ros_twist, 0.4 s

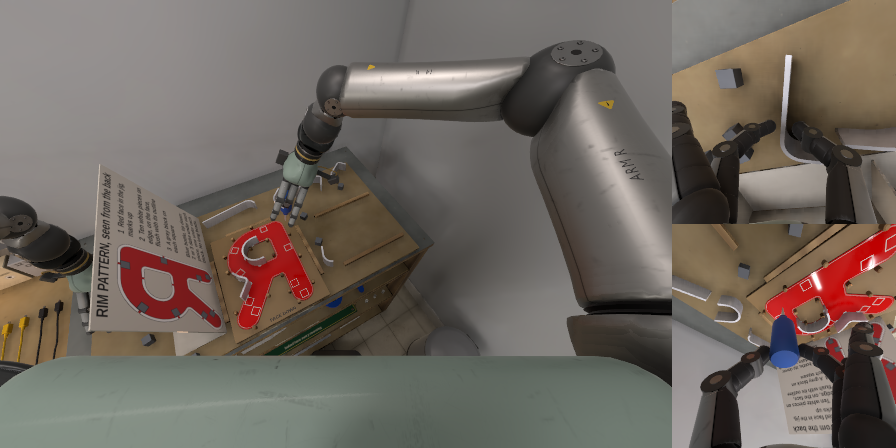R 542 134 210, -1 45 -89, -100 0 2, 28, tips 0 -23 144, 23 84 143, 0 23 146, -23 77 145. L 334 588 47, -9 0 -100, 99 11 -9, 18, tips 0 19 145, 23 -102 129, 0 -17 146, -23 -103 129. Base. Head 0 55. Camera 127 3 673, 57 0 -82, 0 -100 0

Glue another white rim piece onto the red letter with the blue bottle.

right_twist: {linear: {x: 0.000, y: 0.000, z: 0.000}, angular: {x: 0.00, y: 0.00, z: 0.00}}
right_gripper: {position: 0.014}
right_thumb: {thumb_x: 0.000, thumb_y: 0.000, thumb_z: 0.000}
right_index: {index_x: 0.000, index_y: 0.000, index_z: 0.000}
right_middle: {middle_x: 0.000, middle_y: 0.000, middle_z: 0.000}
right_ring: {ring_x: 0.000, ring_y: 0.000, ring_z: 0.000}
left_twist: {linear: {x: 0.001, y: -0.001, z: -0.003}, angular: {x: 0.00, y: 0.00, z: 0.00}}
left_gripper: {position: 0.006}
left_thumb: {thumb_x: 0.000, thumb_y: -0.018, thumb_z: 0.000}
left_index: {index_x: 0.000, index_y: 0.000, index_z: 0.000}
left_middle: {middle_x: 0.000, middle_y: 0.018, middle_z: 0.000}
left_ring: {ring_x: 0.000, ring_y: 0.000, ring_z: 0.000}
cmd_vel: {linear: {x: 0.000, y: 0.000}, angular: {z: 0.000}}
head: {pan: 0.00, tilt: 0.00}
